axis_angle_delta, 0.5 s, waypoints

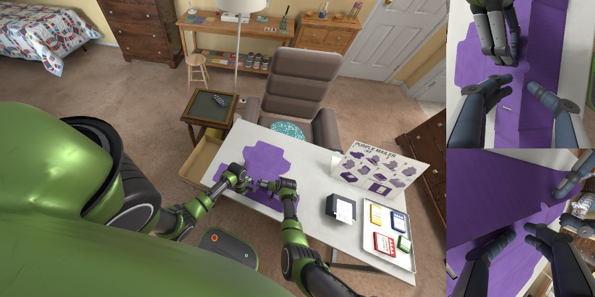R 510 -21 748, 13 70 -70, -13 72 68, 13, tips 0 -16 146, 12 14 147, -12 14 147. L 461 36 783, 48 -34 -81, -86 -3 -50, 24, tips 0 20 145, 12 -21 147, -12 -21 146. Base. Camera 90 31 1713, 49 24 -84, 44 -90 0

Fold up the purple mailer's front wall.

right position: -0.4 -0.1 -1.0; rotation: -0.38 0.91 0.14 0.8; gripper: 3.9; thumb: 0.0 -2.6 0.4; index: 0.0 0.1 0.0; middle: 0.0 0.1 0.0
left position: -3.5 -0.1 1.7; rotation: 0.39 0.84 -0.38 1.4; gripper: 2.7; thumb: 0.0 0.4 0.2; index: 0.0 0.0 0.0; middle: 0.0 0.0 0.0
base: 0.0 0.0 0.0
